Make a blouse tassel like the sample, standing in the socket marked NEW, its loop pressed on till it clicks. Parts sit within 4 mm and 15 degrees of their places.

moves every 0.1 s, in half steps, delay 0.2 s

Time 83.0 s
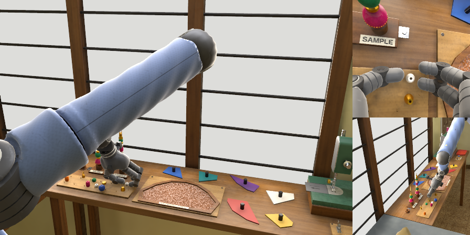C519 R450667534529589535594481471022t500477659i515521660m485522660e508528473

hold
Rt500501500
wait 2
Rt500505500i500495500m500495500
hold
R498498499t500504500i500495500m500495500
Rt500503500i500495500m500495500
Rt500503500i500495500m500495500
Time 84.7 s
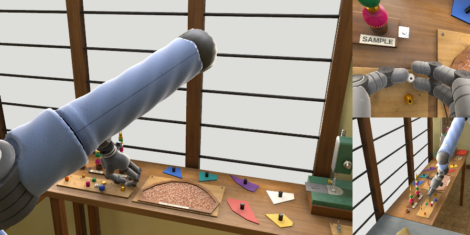C519 R450667534529589535594481471005t500485659i515509659m485514660e508528473

Rm500497500
R496488498
R496470498e503482486
R492448502500496500500m500497499e503466479
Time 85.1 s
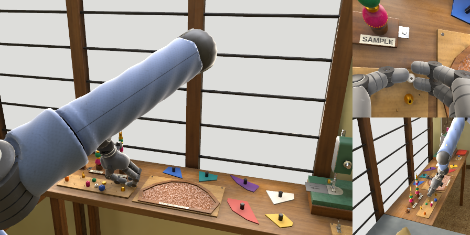C519 R450666534529589535594481471004t500485659i515509659m485514660e508527473

R481428506500490500500
R468416512501488498500
R455418519501488498500
R443422525498488499500t500502499e471456498
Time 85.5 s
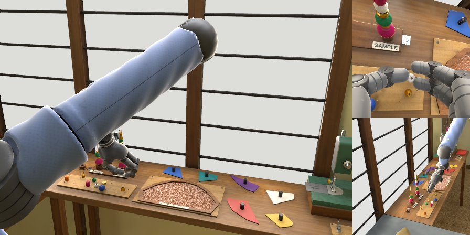C519 R447655535527589537595482476004t500485659i515509659m485514661e508520469

R436428529498486499500e466456504
R433432531500486500500e464462508
R430436532500488500500e464468512
R431438535500488500500e461472513
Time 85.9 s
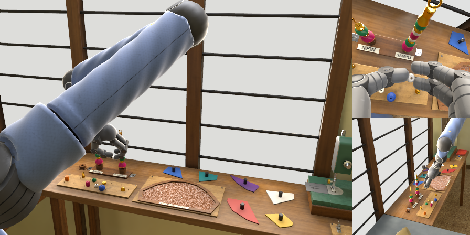C519 R433637542523589540597481487004t500485659i515509659m485514661e499507469

R430438539500486500500e464474512
R436446542500486500500e468480512
R447452551502486501500e473488512
R462466552502488501500
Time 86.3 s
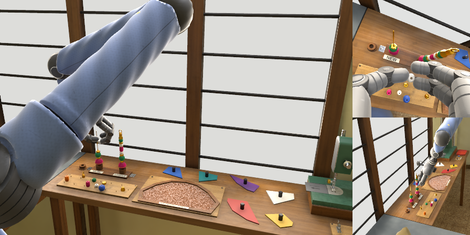C519 R419625550519589541598481496004t500485659i515509659m485514661e489501472

R483482543500490500500
R496496528
R500498512502498501500
hold
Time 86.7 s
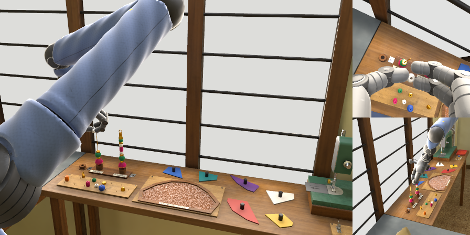C519 R415621559517589542598481503004t500485659i515509659m485514661e486500474

R496496498
hold
hold
R498498512501500498500
